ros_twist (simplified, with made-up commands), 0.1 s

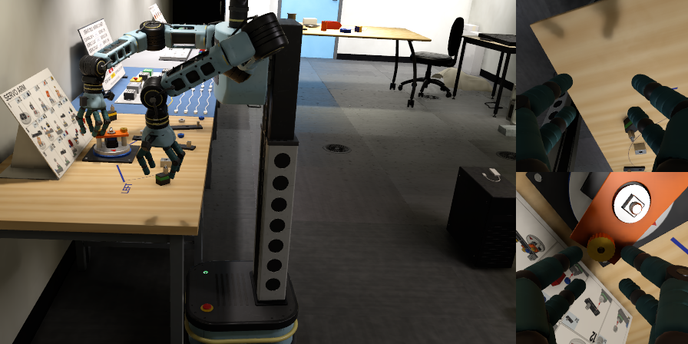R 537 -6 97, 5 7 -100, -79 62 0, 35, tips 19 -25 131, 19 25 131, -19 25 131, -19 -25 131. L 280 438 136, -6 -17 -98, 94 -34 0, 54, tips 19 35 131, 19 -35 131, -19 -35 131, -19 35 131. Base. Camera 201 1788 674, -12 -92 -37, -99 11 6

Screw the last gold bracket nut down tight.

right_twist: {linear: {x: 0.000, y: 0.000, z: 0.000}, angular: {x: 0.00, y: 0.00, z: 0.00}}
right_gripper: {position: 0.035}
right_thumb: {thumb_x: 0.000, thumb_y: 0.000, thumb_z: 0.000}
right_index: {index_x: 0.000, index_y: 0.000, index_z: 0.000}
right_middle: {middle_x: 0.000, middle_y: 0.000, middle_z: 0.000}
right_ring: {ring_x: 0.000, ring_y: 0.000, ring_z: 0.000}
left_twist: {linear: {x: 0.000, y: 0.000, z: 0.000}, angular: {x: 0.00, y: 0.00, z: 0.00}}
left_gripper: {position: 0.054}
left_thumb: {thumb_x: 0.000, thumb_y: 0.000, thumb_z: 0.000}
left_index: {index_x: 0.000, index_y: 0.000, index_z: 0.000}
left_middle: {middle_x: 0.000, middle_y: 0.000, middle_z: 0.000}
left_ring: {ring_x: 0.000, ring_y: 0.000, ring_z: 0.000}
cmd_vel: {linear: {x: 0.000, y: 0.000}, angular: {z: 0.00}}
